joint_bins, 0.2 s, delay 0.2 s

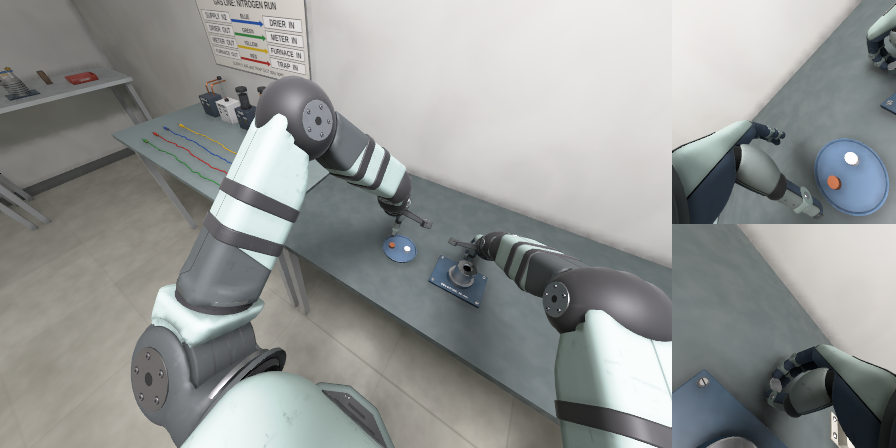R joints 109 -16 3 62 7 -10 15, 679 -66 19, 1 3 -100, 100 -2 1, 14, tips 13 26 104, 20 53 105, 6 52 105, -8 34 54. L joints 134 6 22 99 27 4 5, 595 155 112, 3 -3 -100, -99 -15 -3, 81, tips 13 10 103, 20 -89 104, 5 -89 106, -8 -34 56. Torso joints 729. Camera 120 46 610, 54 39 -75, 58 -81 0

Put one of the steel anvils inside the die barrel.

155 131 134 153 126 127 126 1 128 128 128 128 128 128 128 128 128 128 128 127 128 131 125 125 127 126 126 173 128 122 128 128 134 128 128 134 128 128 128 128 128
